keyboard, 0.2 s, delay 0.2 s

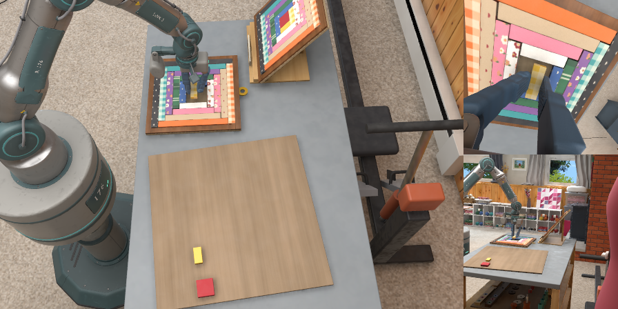R -172 1112 858, -5 100 -1, -100 -5 -3, 20. Base. Camera 1163, -3 88 48, 100 4 0

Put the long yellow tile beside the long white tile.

> f1 x6
